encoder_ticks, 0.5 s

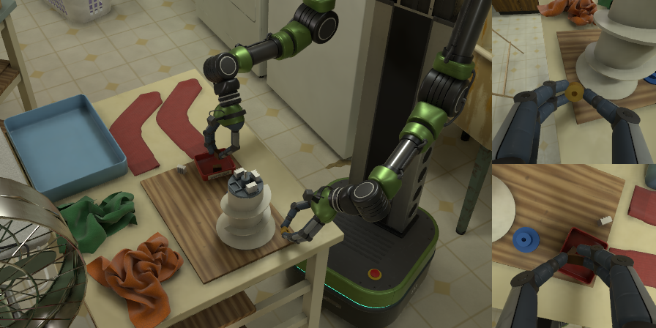R joints 13 -4 99 38 -86 69, 510 -255 89, 36 -10 -93, -1 -99 11, 15, tips 0 -17 144, 12 13 145, -12 18 147. L joints 0 12 64 62 -80 18, 607 56 65, 59 -48 -64, -63 -77 0, 18, tips 0 20 144, 12 -16 146, -12 -13 146. Torso joints 745. Base. Camera 1493 619 1309, -56 -44 -70, -62 79 0
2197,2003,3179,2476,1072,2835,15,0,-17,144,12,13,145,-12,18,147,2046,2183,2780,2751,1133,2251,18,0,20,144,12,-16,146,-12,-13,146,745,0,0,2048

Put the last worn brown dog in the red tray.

2225,1977,3163,2479,1086,2782,1,0,-13,143,12,13,145,-12,10,145,2045,2183,2780,2751,1133,2251,2,0,14,142,12,-10,144,-12,-8,144,745,0,0,2048
